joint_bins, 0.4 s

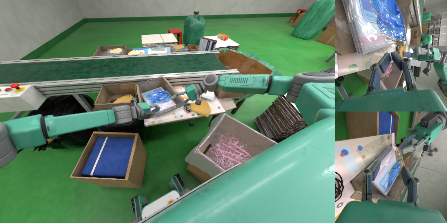R joints 58 65 99 98 -46 -37 25, 515 -275 764, 25 81 -53, 35 43 83, 52. L joints 78 8 69 82 33 8 139, 526 -164 747, 27 -83 -49, 15 -47 87, 3. Torso joints 234. Base. Head -25 50. Camera 113 -36 1233, 58 -27 -77, -42 -91 0

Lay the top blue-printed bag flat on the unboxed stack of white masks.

128 126 127 127 127 130 128 115 128 128 128 128 128 128 128 0 128 128 128 128 128 128
